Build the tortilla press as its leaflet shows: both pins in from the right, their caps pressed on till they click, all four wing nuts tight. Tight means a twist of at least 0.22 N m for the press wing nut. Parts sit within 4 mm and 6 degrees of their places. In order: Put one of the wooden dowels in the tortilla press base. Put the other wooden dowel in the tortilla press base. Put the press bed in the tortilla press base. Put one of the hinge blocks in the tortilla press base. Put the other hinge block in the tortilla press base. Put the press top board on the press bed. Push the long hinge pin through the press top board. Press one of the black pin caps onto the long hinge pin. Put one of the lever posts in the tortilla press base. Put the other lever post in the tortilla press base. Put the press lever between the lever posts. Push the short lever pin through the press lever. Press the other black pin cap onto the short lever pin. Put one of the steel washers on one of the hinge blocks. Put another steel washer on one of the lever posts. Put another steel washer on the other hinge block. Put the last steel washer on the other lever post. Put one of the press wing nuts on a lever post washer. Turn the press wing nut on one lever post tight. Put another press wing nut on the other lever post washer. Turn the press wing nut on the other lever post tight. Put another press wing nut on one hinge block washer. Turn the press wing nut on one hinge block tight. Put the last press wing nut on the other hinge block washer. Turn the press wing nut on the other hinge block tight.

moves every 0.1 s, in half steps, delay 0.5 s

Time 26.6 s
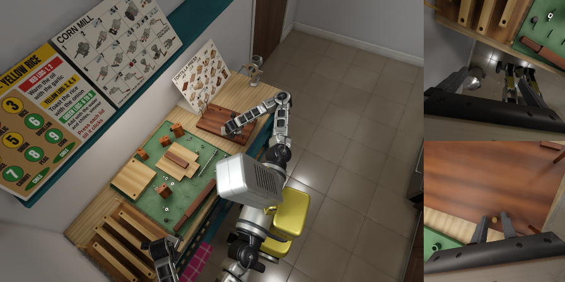C560 R494811438498594534600501504028e561741442 L430769270500600500541500591110e457736207

R418490460485526508500e411476506
R413496457483528508500e404476500
R413494457483530508500
R415496455482530505500
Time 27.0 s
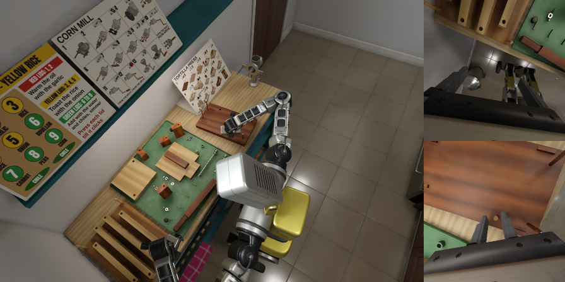C560 R491806437498595532600501501028e559740442 L430769270500600500541500591110e457736207

R413496455482530505500
R413496455482530505500
R415496455482530503500
R415496455483530501500
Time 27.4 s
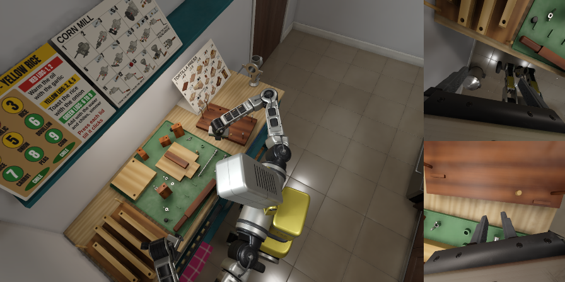C560 R472804427499598521598506479028e538735442 L430769270500600500541500591110e457736207

R427504463487524503500
R455520477493514502500
R480522490496506501500
hold
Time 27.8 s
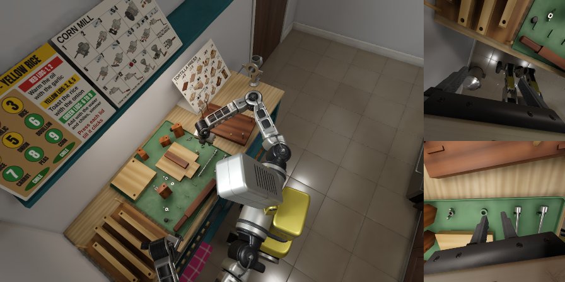C560 R453803417500600507590503456028e520734438 L430769270500600500541500591110e457736207

R500502500
hold
hold
R501518502502502501500
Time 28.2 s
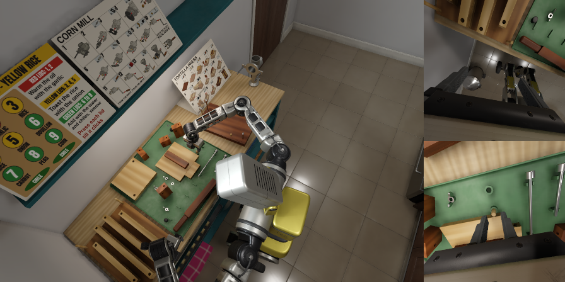C560 R442806412500600500583500444028e509737433 L430769270500600500541500591110e457736207

R501536502
R501536502
R499524502e493500496
R500512500e493496496
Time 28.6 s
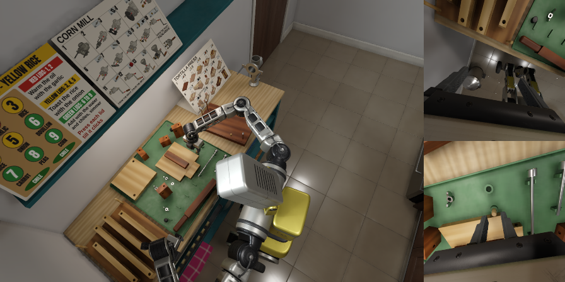C560 R442806412500600500583500445028e509737433 L430769270500600500541500591110e457736207

Re498500499
hold
R500500500500500500472
hold
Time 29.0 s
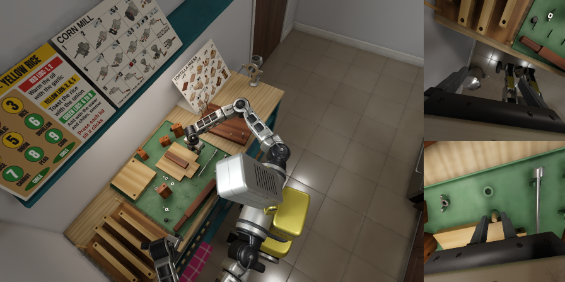C560 R442813412500600501583501444028e509739433 L430769270500600500541500591110e457737207

hold
hold
R501494502
R503470505
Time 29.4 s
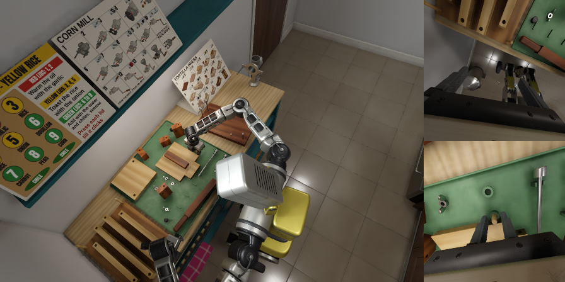C560 R442813412499600501583501444028e508739433 L430769270500600500541500591110e457736207

R508446517
R523454550502498499500
R538476579501496498500
R544488596500496500500
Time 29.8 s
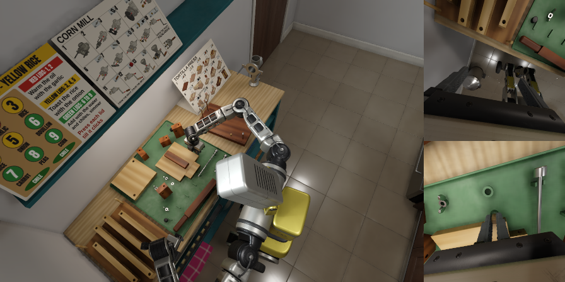C560 R442813412500600501583501444010e509739433 L430769270500600500541500591110e457736207

R545490598500496500500
R546490596500496500500
R546490596500496500500
R545490598500496500500
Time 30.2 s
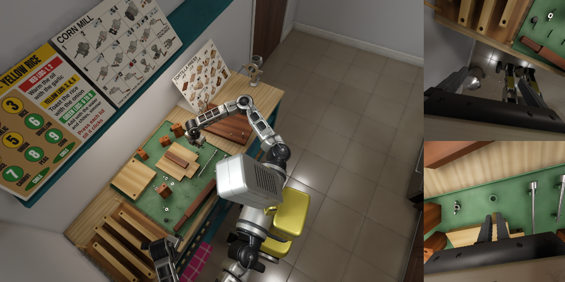C560 R447804422500600501584501445010e516736437 L430769270500600500541500591110e457736207

R544490596501496498500e536498506
R544490596501496498500e528498504
R546490596502496501500e519500505
R546492596502496501500
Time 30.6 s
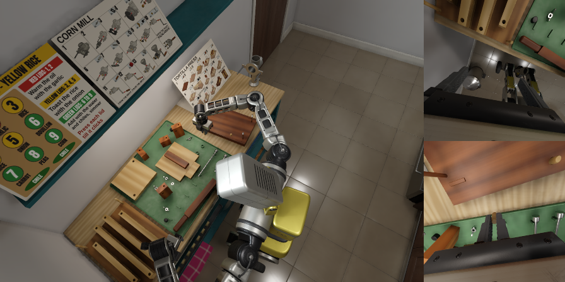C560 R457802444499600501585501448010e529737441 L430769270500600500541500591110e457736207

R544492596502496501500
R543498591501496498500
R537508581
R523528552502498501500
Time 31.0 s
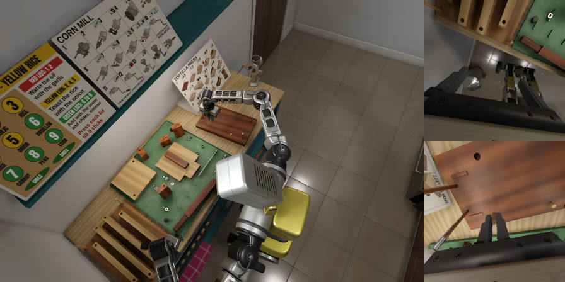C560 R467800465500600500587501451010e536737442 L430769270500600500541500591110e457736207

R508542523
R502528507
R500508500
hold
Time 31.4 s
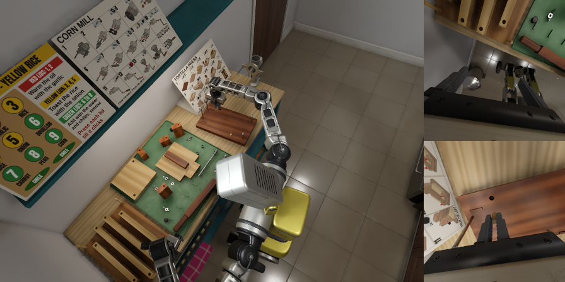C560 R477799485500600500588500453010e535739442 L430769270500600500541500591110e457736207

hold
R501510498498500499500
R501518496
R501522498498500499500
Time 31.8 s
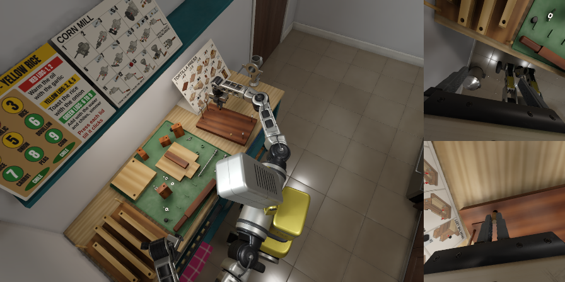C560 R478805488500600501588501453010e534741442 L430769270500600500541500591110e457736207

R501522498
R499524498
R498522499
R498514499
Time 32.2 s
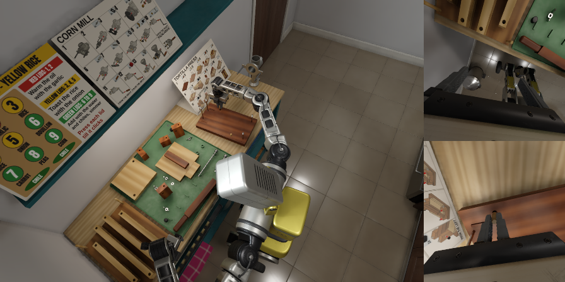C560 R478807488500600501588500453010e534742442 L430769270500600500541500591110e457736207

hold
hold
R501504498500500500518
hold
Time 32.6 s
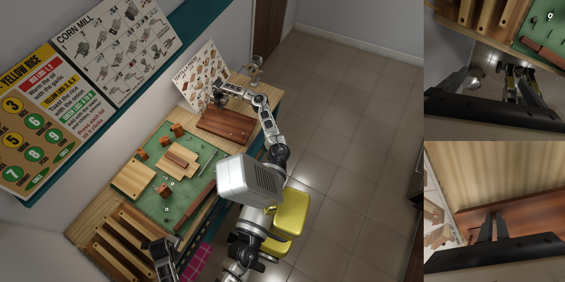C560 R478812488500600500588500453010e533744442 L430769270500600500541500591110e457736207

hold
hold
R502498499 L497502503
R502470499 L478508521505502505500
R500434500 L453516541510504509500
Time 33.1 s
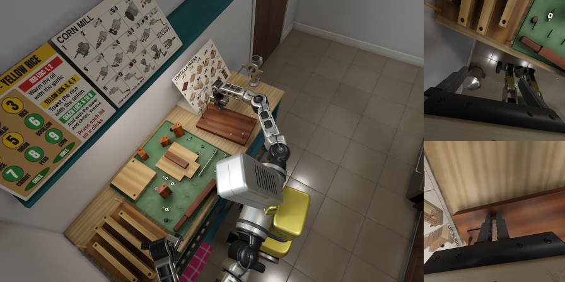C560 R478812488500600500588501453028e533744442 L430769270500600500541500591110e457736207

R499406502 L435524554515506513500
R498394499 L426528564518506516500
R494392492 L421530567518506518500
R484398483500502500500e488458492 L420530569517508519500
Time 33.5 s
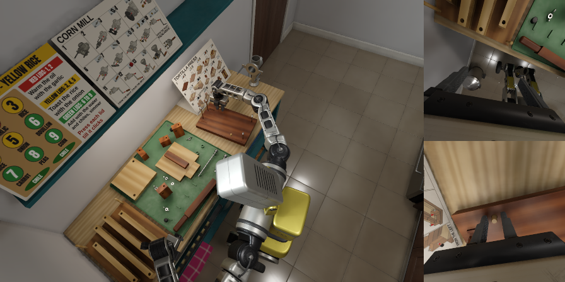C560 R478809488500600500588500453028e533743442 L428770272499600501542499591110e456736208

R468420468499510504500e488464492 L420528571517508519500
R452448451497520510500e495476495 L420526569517506519500
R437480436496526513500 L420528569517506519500e468500539
R427502427496530515500 L420528569517506519460e470500539
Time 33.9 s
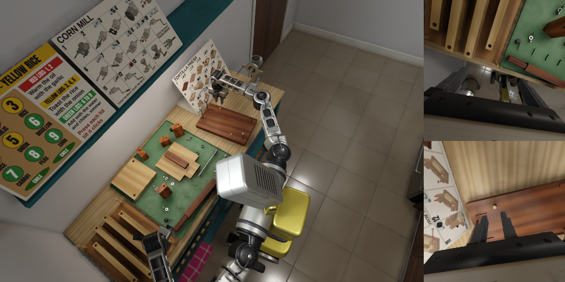C560 R478787487500600500588500453028e534735442 L412775286489598513546493588110e449735214

R422516422496532515500 L418526568517506519460
R422520422496532515500 L420526569517506519460
R420522421493530517500 L420526569517506519460
R421522419491530516500 L420526569517506521460
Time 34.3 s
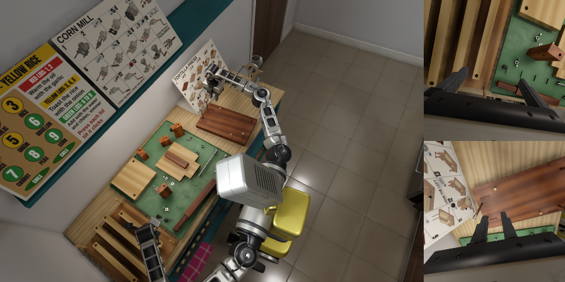C560 R468775477493600499581505442028e533730441 L395782301477594526552489585110e441735223

R423522420492530514500 L421526567517506521470
R422522422491530516500e463498490 L421524567517504521500
R422522422489528516500 L420524569517504521500
R424520422487528515535 L420524569517506521500
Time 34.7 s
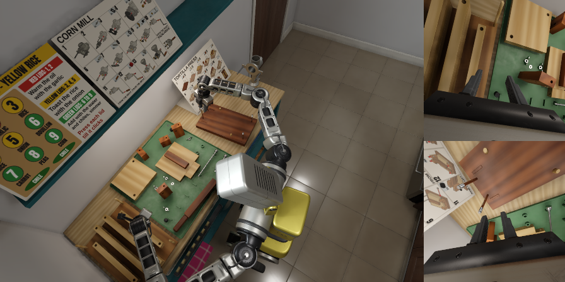C560 R450779460481598499564512424028e529731440 L377788316466586539558486581030e434737234

R422522422487528515500 L421524567515504521500
R422520422487528515500 L426524562515504521500
R422520422487528515500 L446530545512502516500
R422520422487528515500 L468536524506500508500
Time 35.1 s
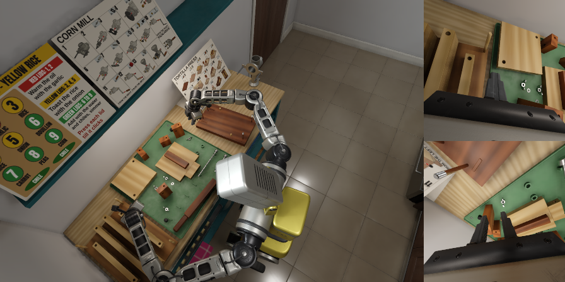C560 R433784442470595498544512411028e521732438 L360794331456574550563486576000e428744247

R423520420485528515500 L485522510503500505500
R425520420484528514500e443506459
R424520422483526516500 L498500499
R422520422483526516500
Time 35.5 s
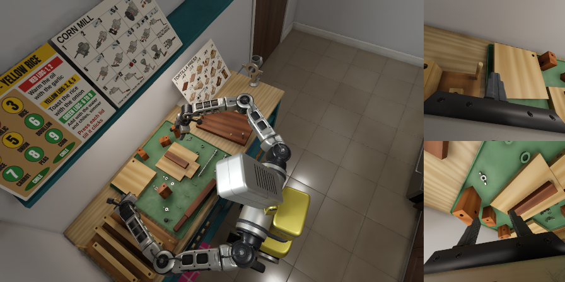C560 R415788424459591497522507403063e509734433 L345800344449562559567487573000e426754264

R422522422484526514500
R422520422483524516500
R424518422481524515500
R427520427482524514500
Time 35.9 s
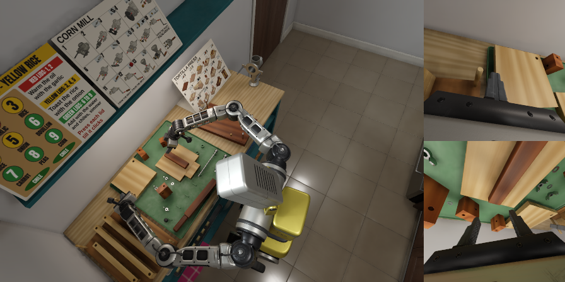C560 R400792409450586496504498400063e499735426 L343802346447560560568487572000e426757267

R444528447487518511500
R468532468492510508500
R486520490
R496506499499502502500
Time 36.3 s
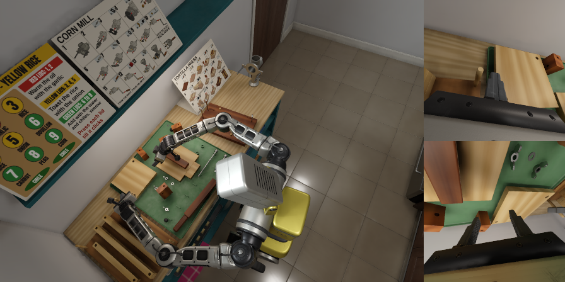C560 R381798389438579495484481403063e483742409 L343803346447560560568487573000e426757267

hold
hold
R497518503 L499518502
R495534503 L499534502
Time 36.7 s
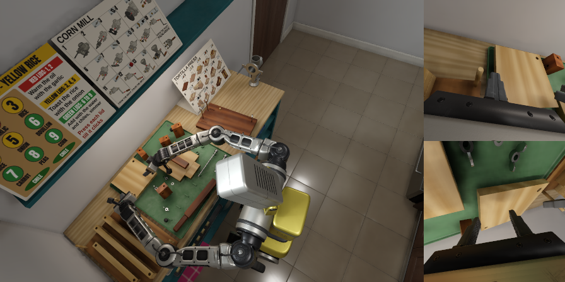C560 R372803380434575495476473407063e478748399 L343803346447560560568487573000e426757267

R496536499498500499500 L501536504500502500500
R495526495 L504526507502504499500
R493514488498496501500 L509514513502504499500
R490504483495496503500 L512504518505504497500
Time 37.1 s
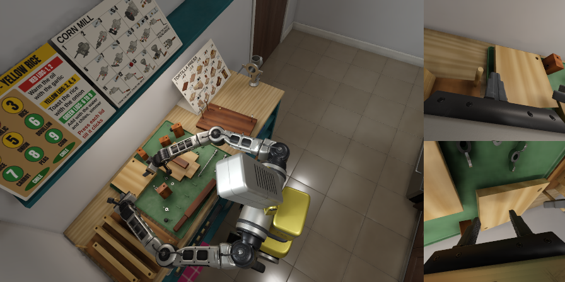C560 R372805381433574496476473407063e477749398 L343804346447560560568487573000e427758268

R488500476495494505500 L516502525505506497500
R486500469493492504500 L520502533505508497500
R489500466 L521502535
R491496464 L520498533503508497500
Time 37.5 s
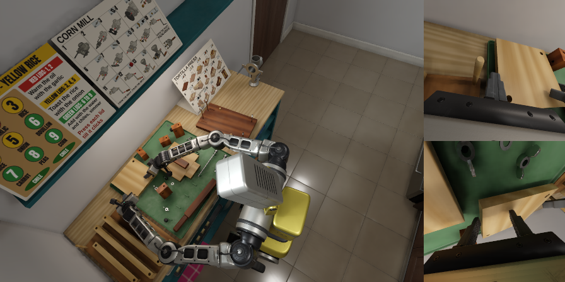C560 R371810380433574494477472407064e477753395 L343810347449560561569486571000e427762270

R493472465 L520476533
R494446463 L522448533
R498426464 L524426534
R500426463 L526426532
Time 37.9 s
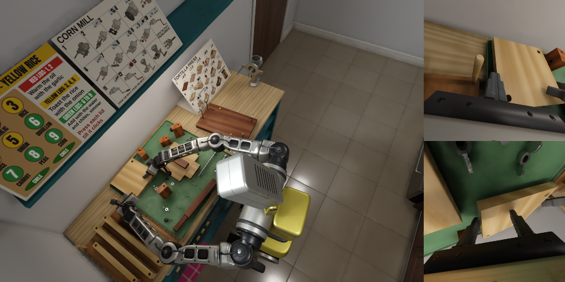C560 R369811380433574493477470407066e476755393 L343810347449559563569485571000e428762270

R505434460 L529432529
R510442457 L536440527e498462477
R511452460496486505500 L543450525507504498500e496464478
R513464462495482505500 L545462523507500498500
